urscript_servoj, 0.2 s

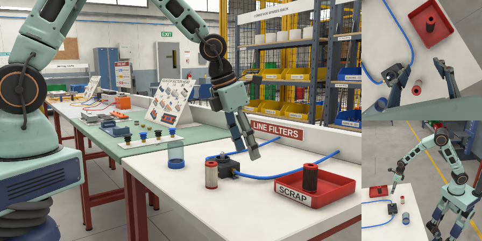R joints 28 26 -18 112 19 25 -18, 424 -364 119, 24 -22 -95, -65 -76 1, 74. Torso joints 390. Base. Camera -289 -665 339, 80 58 -18, 58 -81 -3
servoj([0.4836, 0.4525, -0.3191, 1.9585, 0.3363, 0.4387, -0.3216])
rq_move(118)
set_torso([0.390])
set_base([0.000, 0.000, 0.0000])

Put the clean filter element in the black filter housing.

servoj([0.4465, 0.3664, -0.3092, 2.1012, 0.3243, 0.3892, -0.3237])
rq_move(112)
